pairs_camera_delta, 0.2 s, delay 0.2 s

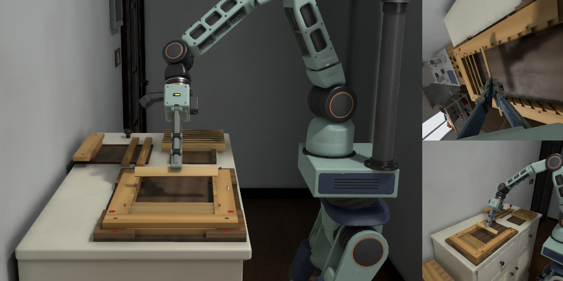R -81 51 1390, 1 93 -37, -2 37 93, 4. Base. Camera 480, 1 -97 -25

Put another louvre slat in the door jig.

position x=-3 y=+32 z=-44 rotation rx=-3.8 ry=+0.2 rz=+0.2 grip=-4 | base forward=+0 left=+0 turn_left=+0.0
